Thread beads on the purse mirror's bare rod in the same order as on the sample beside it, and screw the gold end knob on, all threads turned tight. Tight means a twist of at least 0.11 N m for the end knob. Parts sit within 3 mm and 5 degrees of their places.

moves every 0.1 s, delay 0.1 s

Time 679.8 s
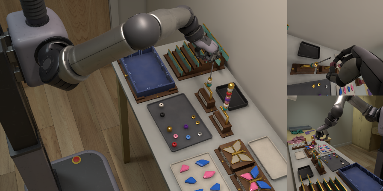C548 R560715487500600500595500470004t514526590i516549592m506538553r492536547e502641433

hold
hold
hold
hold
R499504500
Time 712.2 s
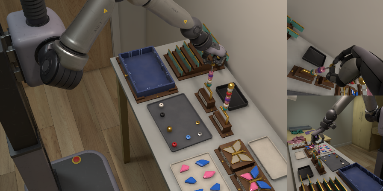C548 R565721488501600500600499505004t514526591i515548592m506537553r492536547e484632471

Rt500499500i500501500
R499500500t500497500i500502500
Rt500496500i500504500
R499498500t500494500i499509500m500499504r500499503
R499491500t500497500m500499506r500498505
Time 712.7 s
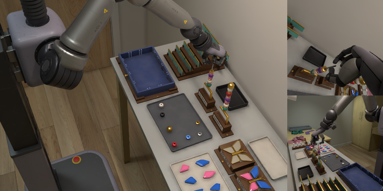C548 R565722488501600500600499505008t514523590i515550592m506537553r492536547e484632471

R497483498500499500500t500499500m500499506r500498505
R490479486500494500500t500501500m500500505r500499505
R480483472500489500500
R474494461500483500500m500501502
R471507458500480500500
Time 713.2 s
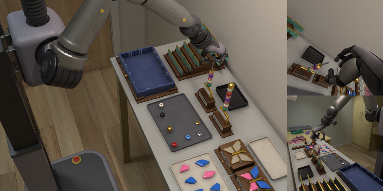C548 R562716484501600500599499511013t514521590i514558592m506536561r492533554e482626464

R473517461500478500500
R475523465500477501500
R477526469500477501500
R478527470500477500500
R479527471500478500500
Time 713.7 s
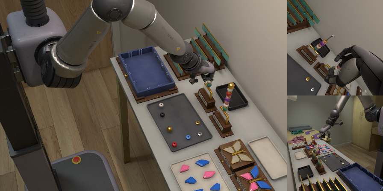C548 R550724465500600500589500546014t514521590i514558592m506537562r492533555e486625429

R479527471500478500500m500500501
R479527471500478500500
R480527470500478500500
R479528470500478500500e484560423
R479529470499478500500e479563433
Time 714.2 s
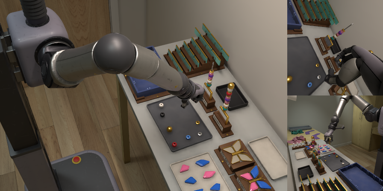C548 R542735453500600500571499571014t514521590i514558592m506537563r492533555e486638403

R478531471499478501500e482550455
R479533473500478501500e491533477
R481538477500478500500e499526488
R486543480500479499500e504530491
R490541486500485499500e506529494
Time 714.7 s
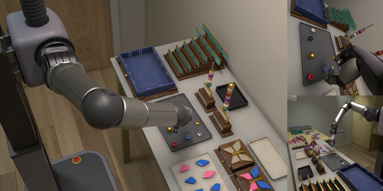C548 R533749440500600500543500590014t514521590i514558592m506537563r492533555e480658384

R495532492500491500500
R498519497
hold
hold
hold
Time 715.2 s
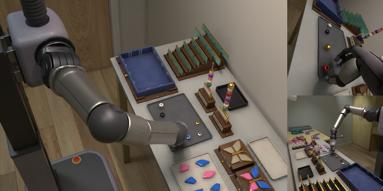C548 R530762436500600501530499595014t514521590i514558592m506537563r492533555e482668382

hold
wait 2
R501500502
hold
hold
R500499501
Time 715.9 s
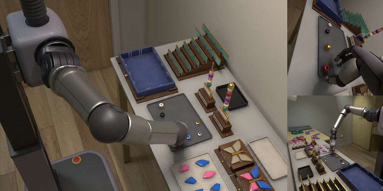C548 R531763436500600500530500595014t514521590i514558592m506537563r492533555e482668382

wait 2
R499507500
R499514500
R499518500499500500500
R500516501
R500511501
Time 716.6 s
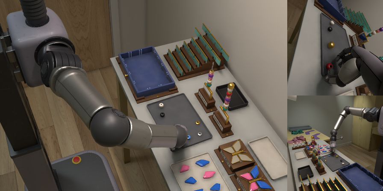C548 R530767436500600500530500595014t514521590i514558592m506537563r492533555e483671382

R500507501
R499504501
hold
hold
Rt500504500i500496500
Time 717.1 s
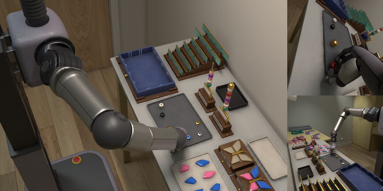C548 R531770436500600500530500595014t514521590i514558592m506537563r492533555e484674382

Rt500505500i500495500
Ri500495500
Ri500495500
Ri500495500
Rt500497500i500499500
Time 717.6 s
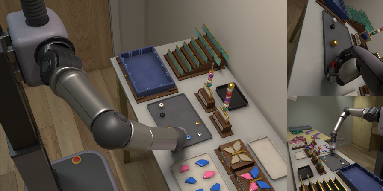C548 R531770436500600500530500595006t514525590i515552592m506537563r492533555e484674382

Rt500500499i500498498m500500499
Rt501504498i501496497m500500497r500500498
Rt501506498i501495497
Rm500500497r500500497e505495504
Rt500506498i501494498m500500497e508489507
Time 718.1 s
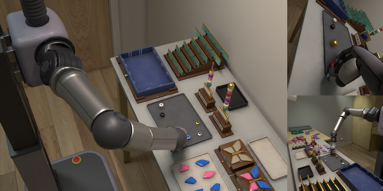C548 R530770436500600500530500595006t515525590i515550591m506537560r492533553e484674382

Rr500500498e512485511
Ri501493497m500500497r500500498e512485512
Re511485512
Rm500500498r500500498e511488512
Rm500500498r500501498e511488513
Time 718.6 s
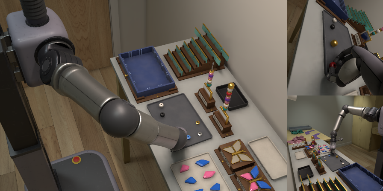C548 R531770436500600500530500595006t514525590i515550592m506537556r492533550e488668387

Re511489513
Rm500500498r500501499e512488515
Re512489516
Re513489518
R500499501m500501499r500501499e512490518
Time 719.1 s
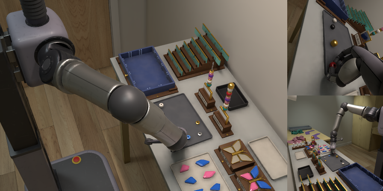C548 R530770436500600500530500595006t514525590i515550592m506537553r492535548e495662395

R500496501e508490514
R500491501e503489509
R500482501e498482507
R501472503500502500500e494475507
R504462508500508500500e489468508
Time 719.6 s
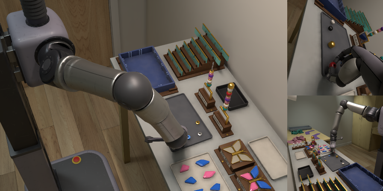C548 R531766436500600500530500595006t514525591i515550592m506538552r492536547e496658399

R508454515500514500500e485463510
R512454522500519500500e485465511
R516458527500521500500e487471512
R518463529500521500500e490477512
R519466529500521500500e492481511
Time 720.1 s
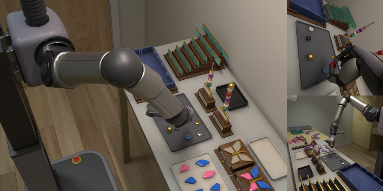C548 R537746445500600500555500584006t514525591i515550592m506538552r492536547e490641404

R518468529500521500500e494484511
R517469528500522499500e495486511
R517470528500522499500e496487512
R517470527500521499500e498487515
R516470527500521500500e499486520
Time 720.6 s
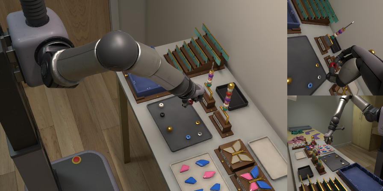C548 R544734456500600500577500563006t514525591i515550592m506538552r492536547e488635409

R517470528501521500500
R517469528501522500500
R518469530500521499500
R520471532500521499500
R522475536500521500500
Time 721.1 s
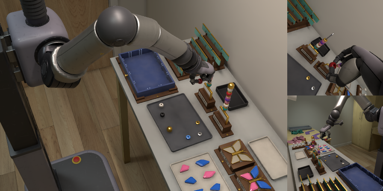C548 R552721468500600500594500535006t514525591i515550592m506538552r492536547e487628422

R525481539500521500500e513504535
R526488542500519500500
R522494537500515500500
R516498529500509500500
R508499517
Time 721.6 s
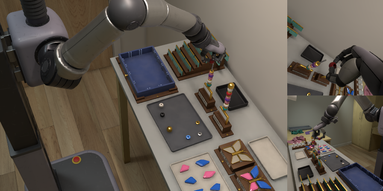C548 R563714485500600500600500507006t514525591i515550592m506538552r492536547e492629438

R503499507
hold
hold
hold
hold
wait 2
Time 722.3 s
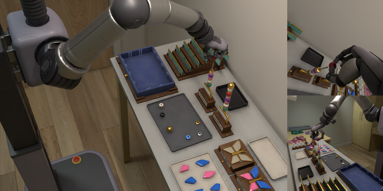C548 R564714488500600500600500505006t514525591i515550592m506538552r492536547e494631441

R498499500
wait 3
R499504501
R500508501
R500509501
R500507501
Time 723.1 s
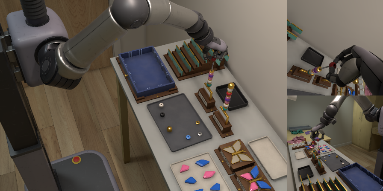C548 R564716487500600500600500505006t514525591i515550592m506538552r492536547e495632442

R499506501
R499506501
R499507501
R499508500
hold
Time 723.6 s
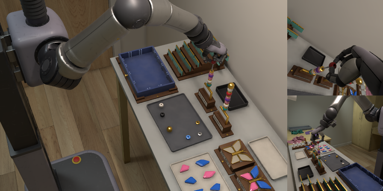C548 R565720488500600500600500505006t514525591i515550592m506538552r492536547e496633444

hold
hold
hold
R499500501t500503499i500497499
R499501501t501500500i500499500
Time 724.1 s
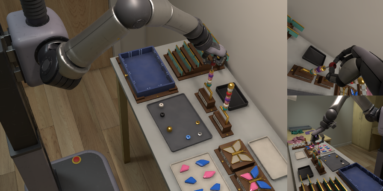C548 R565721487500600500600500505006t514525591i515550592m506538552r492536547e496633444

Rt500498500i500502500
Rt500497500i500503499
Rt499496500i499504499
R499498501i499504500m500499502r500499502
R499491501t500501500m500499506r500499504
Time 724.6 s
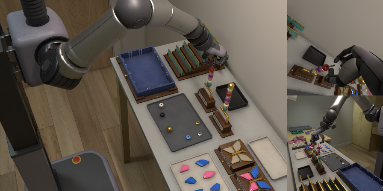C548 R565721487500600500600500505012t514521591i515554591m506538552r492536547e496633444

R498483498500502500500t500501500m500498506r500499505
R492481484500507500500t500501500m500499506r500499505
R485486469500512500500m499500504r500499504e481482489
R481500461500517500500m499501503
R482515462500520500500
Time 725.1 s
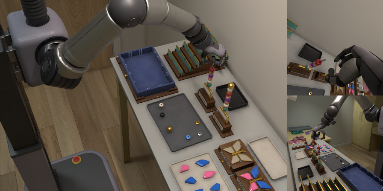C548 R562716481500600500600500496011t514522591i514556592m505536561r492534554e493630441

R486528470500522500500m500500501
R490536477500523500500r500500501
R492539483499523500500
R492540485499523500500
R492540486500523499500
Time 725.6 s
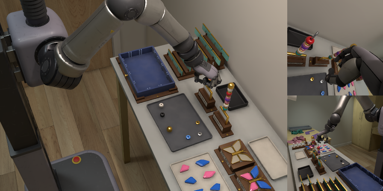C548 R557729469500600500593500463012t514522591i514556592m505536562r492533556e492629447

R493541486500523499500
R493542487500523500500
R494544488500523500500e519531519
R494547489500522500500e520536518
R495548491500521500500e519539516
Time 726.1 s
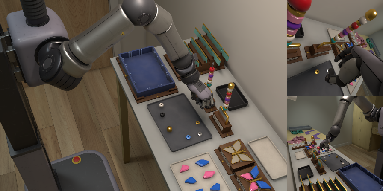C548 R554749462500600500574500433012t514522591i514556592m505536562r492533556e500640456

R496542495500515500500
R498532498500509500500
R498517499
R498507500
hold
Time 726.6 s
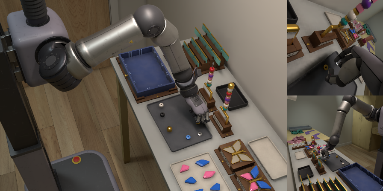C548 R553764460500600500561500420012t514522591i514556592m505536562r492533556e506654461

R499499501
hold
R500500501
R500506501
R499513500499499500500
R499517500
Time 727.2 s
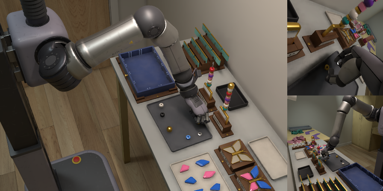C548 R553765460500600500561500421012t514522591i514556592m505536562r492533556e506655462

R499515500
R499511500
R499507500
hold
hold
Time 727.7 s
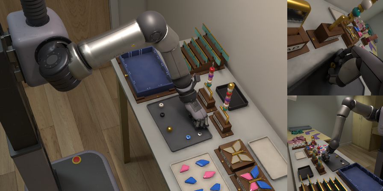C548 R553771460500600499561500421012t514522591i514556592m505536562r492533556e508661463

hold
Rt501504500i501496500
Rt501505500i501495500
Ri500495500
Ri500495500
Rt500502500i501495500
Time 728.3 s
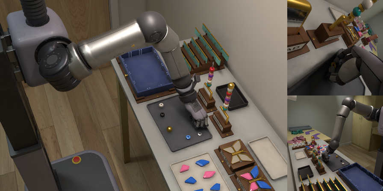C548 R553771460500600500561500421005t515526591i515551592m505536562r492533556e508661463

Rt499498499i500499499
R499500501t500500498i500498498m500500499r500500499
Rt500503498i500497498m500500497r500500497
R499499501
R499495500t501504499i501496499m500500497r500500497
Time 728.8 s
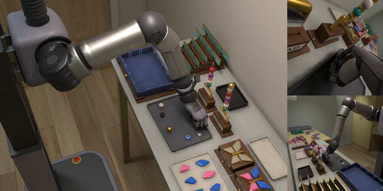C548 R553771460500600500561500421004t514526590i515549591m505536560r492534554e508661463

R499490500t501504499m500500497
R499480501t501505498i501495498r500500498
R500469502500499499500m500500497r500500498
R500454505500496500500r500500498
R502443508500493500500m500500498r500500498
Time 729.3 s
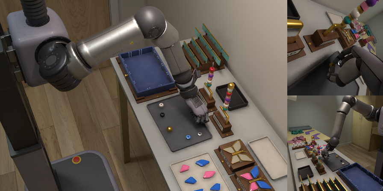C548 R554761461500600500563500422004t515526590i516549591m505536555r492534550e505653461

R504437513500491500500e479455485
R505436516500490500500m500501498r500501498e477459485
R506436519500489500500e477463483
R506436520500488500500e478468480
R508438522500488500500e481473481
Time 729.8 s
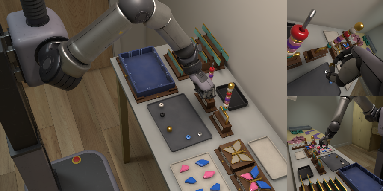C548 R556736467500600500573500432004t515526590i516549591m505537553r492534548e498638455

R509442526500488500500r499501499e485481486
R513454536500489500500
R516468543500491500500
R516484541500494500500
R512494532500496500500
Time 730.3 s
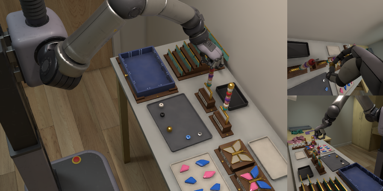C548 R562715483500600500584500445004t515526590i516549591m505537553r491535547e493632453

R506499518
R502500508
hold
hold
hold
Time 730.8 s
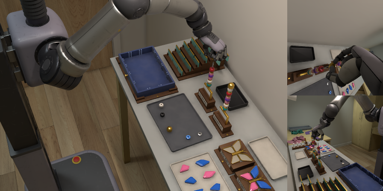C548 R564715488500600500585500447004t515526590i516549591m505537553r491535547e495634455

R499504500
R499509499
R499511499
R500509500
R500506500
R499505500
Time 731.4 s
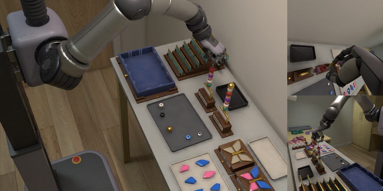C548 R564718487500600500585500447004t515526590i516549591m505537553r491535547e496635456

R499506500
R499507500
R499505500
hold
hold
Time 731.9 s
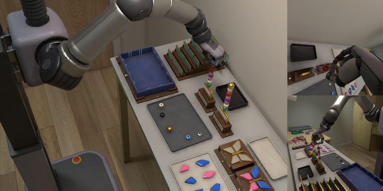C548 R564721487500600500585500447004t515526590i516549591m505537553r491535547e497637456

hold
R499500501t501504499i501496499r500501500
R499501501t500501500i500499500r500501500
Rt500499500i500501500r500499500
Rt500498500i500503500r500499500
R499500500t500496500i500504499
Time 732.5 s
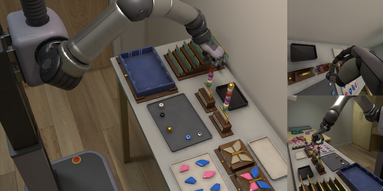C548 R564722487500600500585500447004t515526591i516549592m505537553r491536547e497637456

R499498500t499494500i499508500m500499503r500499502
R499491500t499497500m500500505r500499504
R496482500m500500505r500500506
R481479498500498500500i499502500m500500505r501499505e484481494
R464483496500496500500m500500504r501500504
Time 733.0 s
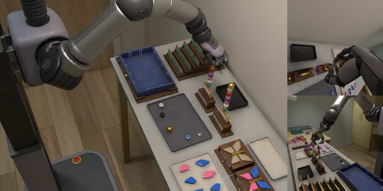C548 R564720487500600500585500447013t514521590i515557592m505537557r491534551e496636456

R450499494499493500500m500500503r500500503
R445517493500491500500m500500502r500500502
R448534492500490500500
R453544493500490501500
R456549494500490501500
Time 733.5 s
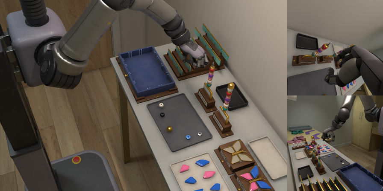C548 R545722484501600500590499456013t514521590i514558592m505537562r492534555e486626454

R458551495500489501500
R459552495500489501500
R461553495500490501500
R467555495500491500500
R476554497500492500500
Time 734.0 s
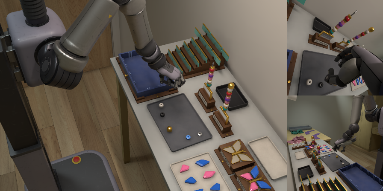C548 R527744481500600499596500471013t514521590i514558592m505537562r492534555e487631467

R485546499
R493533500501497500500
R497518500
R499507500
hold
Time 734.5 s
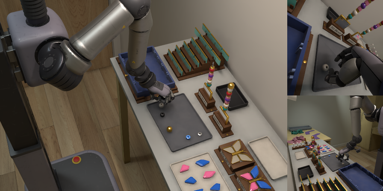C548 R520763481500600500598500479013t514521590i514558592m505537562r492534555e497646472

hold
R499507501
R500515501
R500518501
R500515501
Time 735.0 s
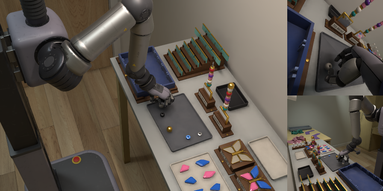C548 R520768481500600500598500479013t514521590i514558592m505537562r492534555e499651473

R499511500
R499507500
R499504500
hold
hold
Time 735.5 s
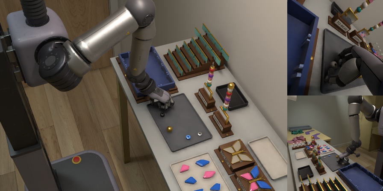C548 R520771481500600500598500479013t514521590i514558592m505537562r492534555e500654473

Rt500504500i500496500
Rt501505500i501495500
Ri501495500
Rt500502500i501495500
Ri501495500
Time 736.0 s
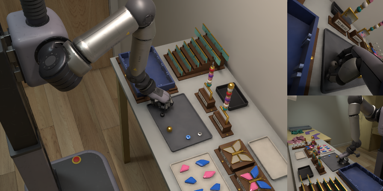C548 R520771481500600500598500479007t515525591i515553592m505537562r492534555e500654473

Rt500499499i500498499
Rt500502498i500497497m500500498r500500498
Rt501505497i501496496m500500497
R500499500i501496498r500500497
R500495500t501506498i501495499m500500497
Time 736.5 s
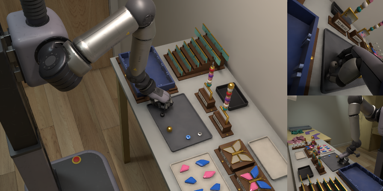C548 R520771481500600500598500479006t515525589i516551590m505537560r492534554e500654473

R500490500r500500498
R500481501i500494498m500500497r500500498
R501472501r500500498
R506459502
R513449503t500506498m500500498r500500498
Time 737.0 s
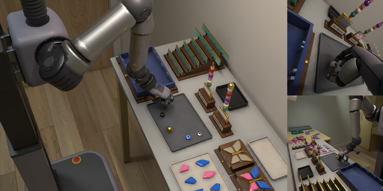C548 R521764481500600500598500479005t515526590i515551591m505537556r492534550e498649472

R521445504
R527445505
R532446505t501506498i501494497m500501498r500501498e467467494
R534447506e471473493
R535447506e480478484
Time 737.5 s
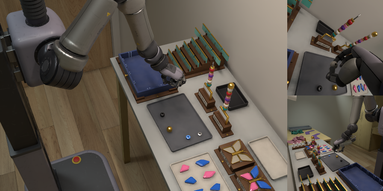C548 R532740482500600500598500479005t514526590i515551591m505537553r492534548e484630468

R535448506e493483472
R538451506r500501500e505490463
R542456506499500500500
R546468507
R548479508
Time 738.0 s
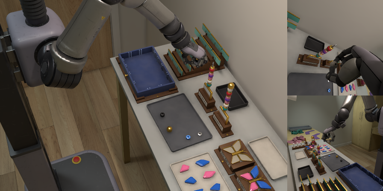C548 R549718485500600500598500478006t515526590i515551591m505538553r492536547e482624456

R541491507
R531497505
R517499503
hold
hold
